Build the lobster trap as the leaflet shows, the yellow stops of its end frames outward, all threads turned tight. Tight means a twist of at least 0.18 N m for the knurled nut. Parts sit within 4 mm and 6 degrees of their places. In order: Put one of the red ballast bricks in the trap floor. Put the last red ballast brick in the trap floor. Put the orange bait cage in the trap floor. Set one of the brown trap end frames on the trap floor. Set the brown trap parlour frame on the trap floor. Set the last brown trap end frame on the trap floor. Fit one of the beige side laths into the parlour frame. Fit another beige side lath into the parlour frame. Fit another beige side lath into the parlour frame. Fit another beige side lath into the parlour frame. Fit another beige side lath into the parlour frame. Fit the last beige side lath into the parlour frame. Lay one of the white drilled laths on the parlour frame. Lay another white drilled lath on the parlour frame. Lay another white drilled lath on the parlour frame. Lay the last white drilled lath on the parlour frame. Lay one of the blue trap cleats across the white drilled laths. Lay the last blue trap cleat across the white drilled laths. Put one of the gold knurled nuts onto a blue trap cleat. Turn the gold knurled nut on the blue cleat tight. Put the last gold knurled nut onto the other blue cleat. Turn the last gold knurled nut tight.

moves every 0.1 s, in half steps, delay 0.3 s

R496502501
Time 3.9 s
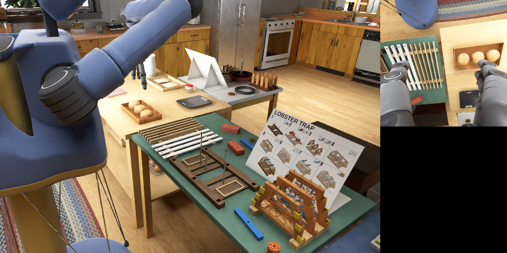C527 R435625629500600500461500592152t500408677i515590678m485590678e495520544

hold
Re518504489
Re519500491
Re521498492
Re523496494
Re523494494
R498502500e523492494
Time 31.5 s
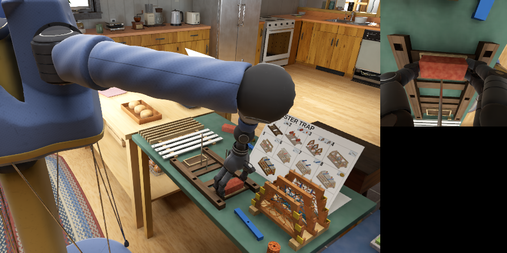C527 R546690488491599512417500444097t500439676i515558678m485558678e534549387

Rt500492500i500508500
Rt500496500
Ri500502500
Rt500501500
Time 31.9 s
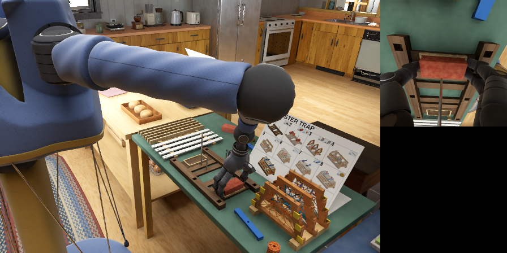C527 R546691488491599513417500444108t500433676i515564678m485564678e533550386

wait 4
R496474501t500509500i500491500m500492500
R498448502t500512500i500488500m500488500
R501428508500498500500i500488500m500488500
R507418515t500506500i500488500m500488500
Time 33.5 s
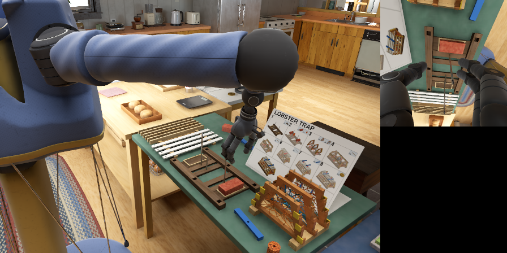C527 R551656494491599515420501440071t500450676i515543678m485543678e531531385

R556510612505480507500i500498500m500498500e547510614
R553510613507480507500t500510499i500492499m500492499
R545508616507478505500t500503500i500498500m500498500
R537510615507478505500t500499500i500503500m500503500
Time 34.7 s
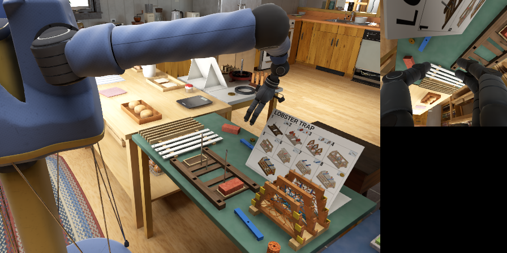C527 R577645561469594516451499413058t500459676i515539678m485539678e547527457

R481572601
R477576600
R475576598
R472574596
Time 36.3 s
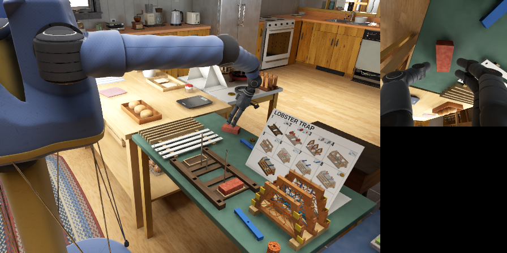C527 R567680623469594516453500412058t500459676i515539678m485539678e529559523

R497536494
R495532495
R493528497
R495514497500500498500
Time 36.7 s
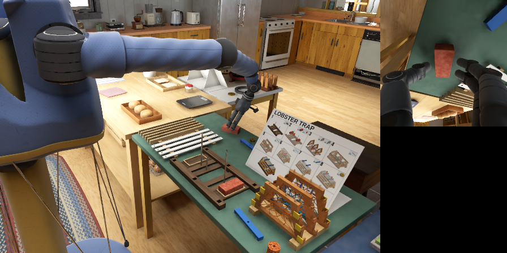C527 R567687623469594516453500412058t500459676i515539678m485539678e527563525

hold
R495502497
R495502497t500503501i500495500m500496501
Rt500504501
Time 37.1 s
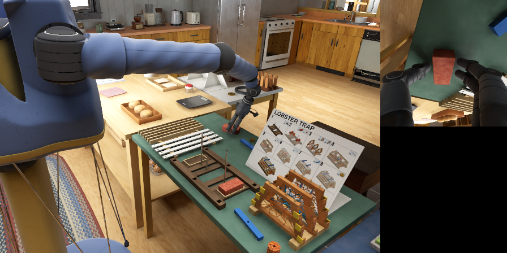C527 R567692623470594516453500412058t500459676i515539678m485539678e526567526

Rt500505500i500495500m500495500
Rt500505500i500495500m500494500
Rt500505500i500495500m500494500
Rt500505500i500495500m500495500
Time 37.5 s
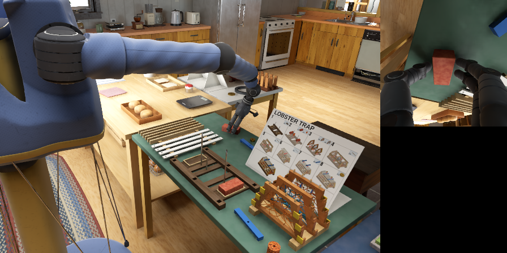C527 R567692623470594516453500412052t500461677i515536678m485536678e526567526

Rt500500499i500495500m500494500
Rt500505499i500496499m500496499
Rt500515496i500490497m500489497
Rt500525492i500484495m500484495
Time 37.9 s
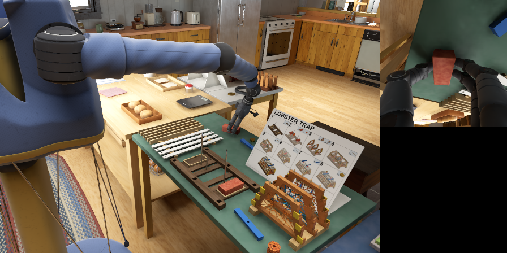C527 R567692623470594516453500412042t500465677i515530679m485530679e526567526

Rt500527491i500481494m500481494
Rt500527490m500480493
Rt500526491i500480494
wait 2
R485486495
R474472490500502500500
R460466483500512500500
R445468477500524500500
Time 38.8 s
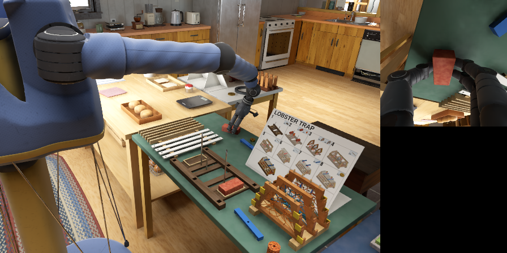C527 R567692623470594516453500412039t500468676i515529678m485529678e526567526

R439470476502530502500
R433470475502536502500
R425468469502544500500
R418466464504550499500
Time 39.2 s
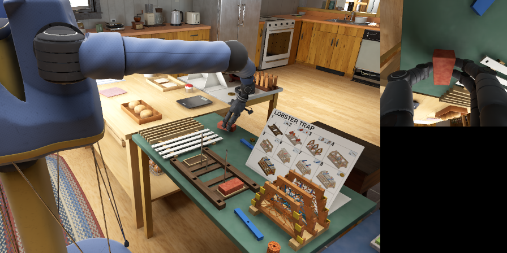C527 R558685619473594520443501418039t500468676i515529678m485529678e535562512

R415462454504556499500
R409462445504564499500e521528393
R410462439504568499500e515524402
R415464436502568500500e510520419
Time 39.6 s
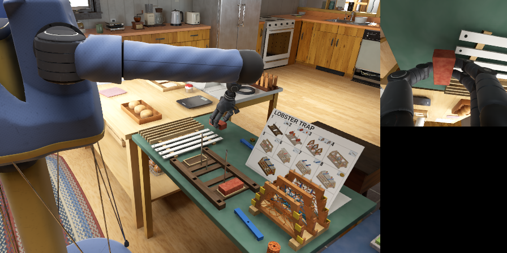C527 R545680613481594528422503437039t500468676i515529678m485529678e543564487

R423464432502568500500e507510436
R430468429500566498500e503520451
R440468427500562498500
R449472430500560498500
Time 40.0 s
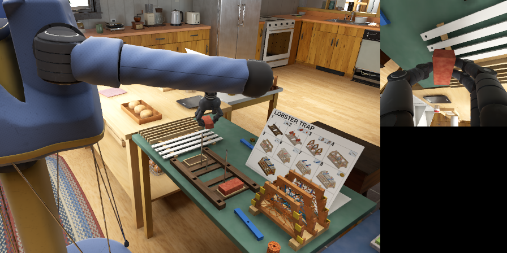C527 R526671599502593536401506488039t500468676i515529678m485529678e547567468

R457470430498558498500
R461472430496556499500e504464509
R465474429495554497500e506426523
R470472424495554497500e502388534
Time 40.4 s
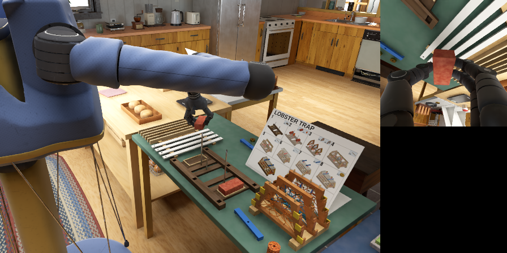C527 R516665585517592534404508528039t500468676i515529678m485529678e547568463

R475470419493556497500e494368544
R480468412494552499500e488362526
R486470409494538499500e495398485
R491474406496524499500e503444447
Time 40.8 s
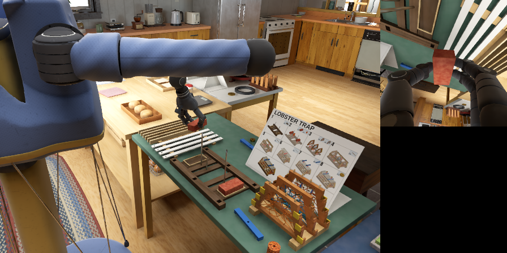C527 R509659569531592524423509563039t500468676i515529678m485529678e547552472

R495488418496512501500e503464438
R497508438e502466445
R496534466496502501500e498474478
R496556491e501504496
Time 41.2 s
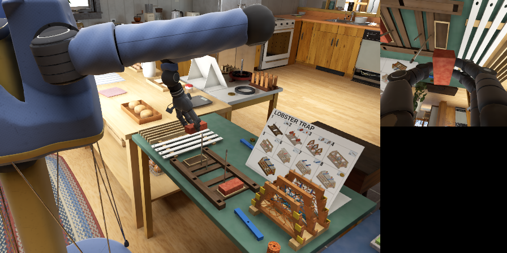C527 R506653547537592513445511583039t500468676i515529678m485529678e545530476

R496568503e509542492
R498572500e516568475
R497572496e517576469
R495570497e515572469
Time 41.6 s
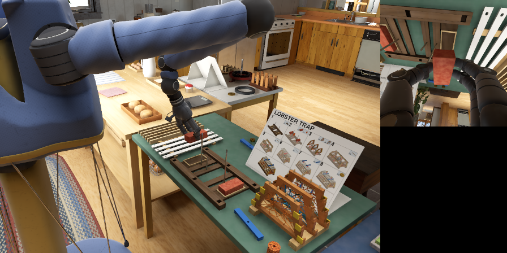C527 R506662541537592511446512583039t500468676i515529678m485529678e544524478

R496564501
R494556501
R494534501
hold
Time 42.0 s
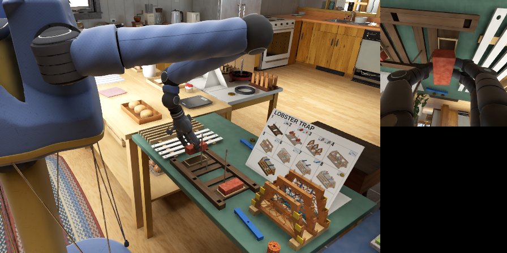C527 R506677540537592511446512583039t500468676i515529678m485529678e545536480

hold
hold
hold
R499506504500498500500
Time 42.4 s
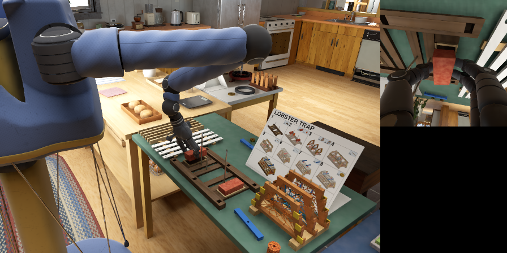C527 R506684541537592511446512583039t500468676i515529678m485529678e546544481

R499514506498496500500
R498514502
R496510501
R494508501
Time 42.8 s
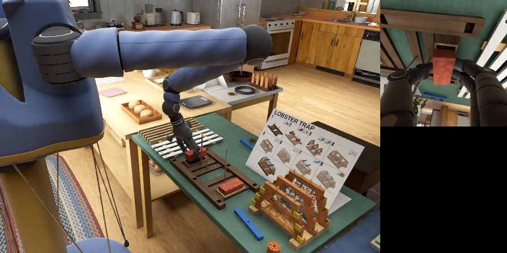C527 R506685541536592511445512583039t500468676i515529678m485529678e546545480

R494508501
R492504503502500500500
R492502501502500502500
R496506499505500507500
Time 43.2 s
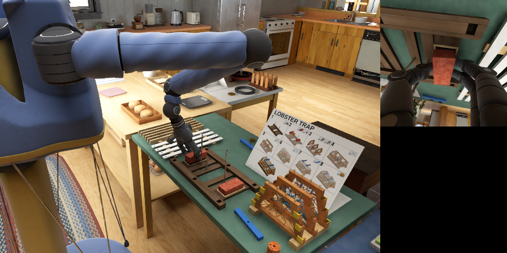C527 R507687541536593511444512582039t500468676i515529678m485529678e546547480

R500508498510500510500
R501506496510500512500e515516381
R501504496508500511500
R500504500505500505500
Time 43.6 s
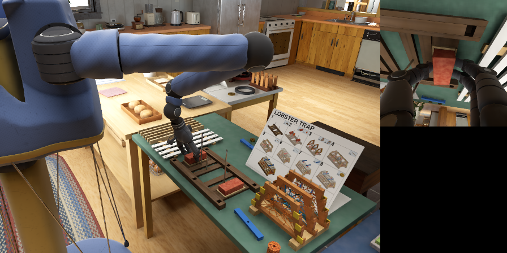C527 R506689541533594513444508582039t500468676i515529678m485529678e547549476

hold
hold
hold
Rt500513496i500490497m500490497
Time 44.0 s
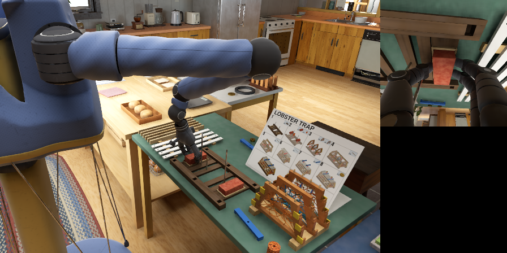C527 R507689541527594519444500583039t500468676i515529678m485529678e549551462

Rt500499500i500499500m500499500
R496502501t500499500i500501500m500501500
R496502501t500498500i500503500m500503500
Rt500498500i500504501m500504500
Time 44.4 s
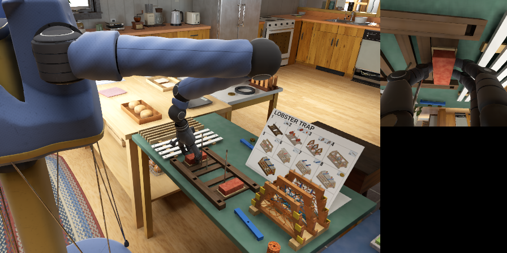C527 R507689541527594519444500583040t500467676i515529678m485529678e549551461

Rt500495500i500508501m500507500
Ri500508501
Rt500498500i500506500
Ri500501500
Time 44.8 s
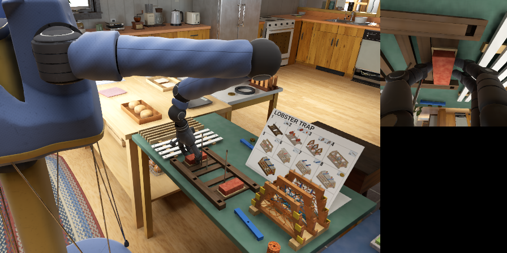C527 R507690541527594519444500583047t500463677i515532678m485532678e549551461

hold
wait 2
R496474501t500502499i500498499m500498499
R496450503t500506499i500495499m500495499
R496432503t500502500i500498500m500498500
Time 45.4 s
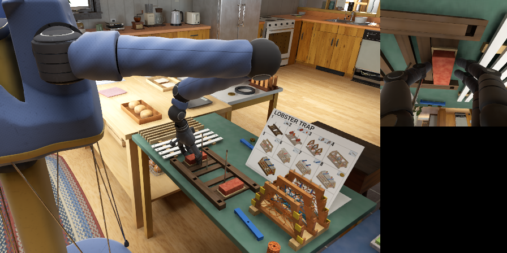C527 R507690541527594518444500583055t500460677i515538678m485537678e549551462

R496430503t500506499i500495499m500495499e499444462
R496428503t500499500i500501500m500501500e498440464
R496426503e497444460
R496426503t500497501e497450458
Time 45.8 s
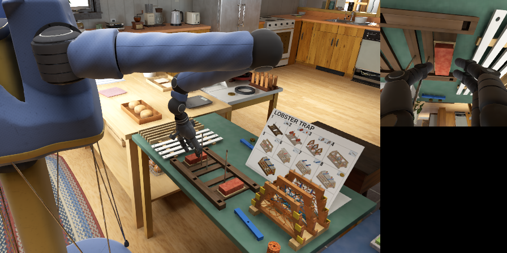C527 R507679540527594519444500583048t500464676i515535678m485534678e549544461

R496428503e496448454
R496430503e494450454
R496428501e493450448
R494426503e493452448
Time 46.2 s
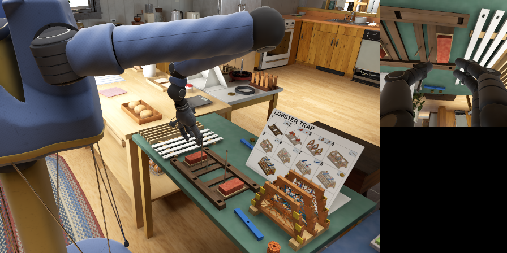C527 R507664541527594519443500582049t500463676i515535678m485535678e547530460

R498428498e491456441
R510438478498500502500e492466408
R522450451497500505500e493480367
R537462422495500507500e488496331
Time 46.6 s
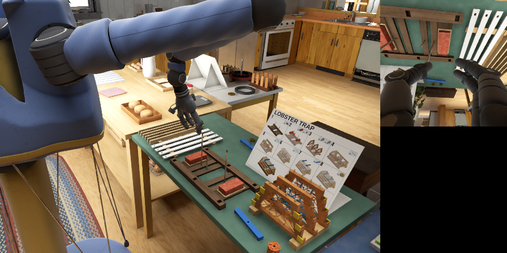C527 R507650540527594519443500582050t500463677i515535678m485535678e545516458

R546474402494500509500e480512310
R550486394494500509500e472526308
R552498391494502509500e463536318
R552504391492502510500e457540327
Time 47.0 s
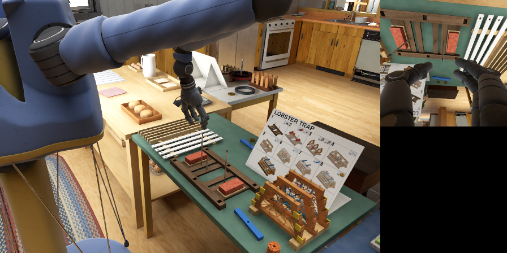C527 R512639531525595517443500582050t500463677i515535678m485535678e542508439

R552506391492500510500e449542336
R551506389491500508500e444546345
R553508389491500508500e443548360
R551518389491500508500e443550376
